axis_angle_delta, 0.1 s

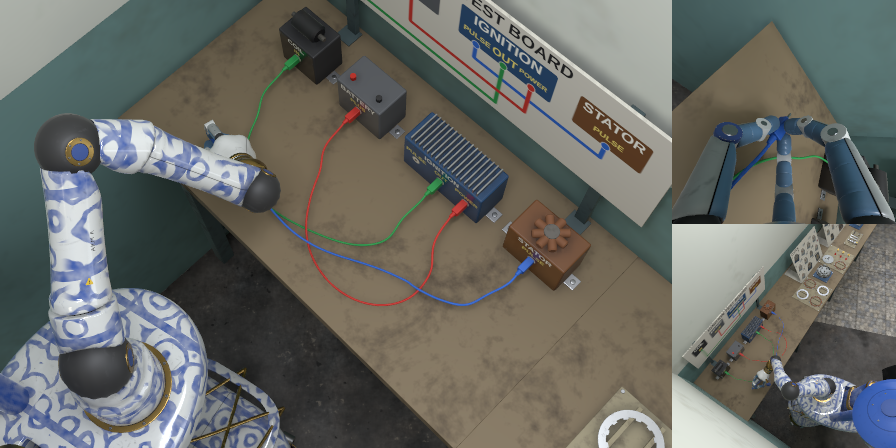R 522 130 71, 37 73 -57, 90 -14 41, 10, tips 0 -15 146, 8 4 143, -13 8 146. Camera 6 -545 1550, 30 24 -92, 53 -85 -5

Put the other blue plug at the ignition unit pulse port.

position: 0.8 -3.8 2.0; rotation: 0.02 -0.02 -1.00 9.3; gripper: 0.0; thumb: 0.0 0.7 -0.3; index: -0.4 -0.2 -0.2; middle: 0.8 -0.8 -0.5
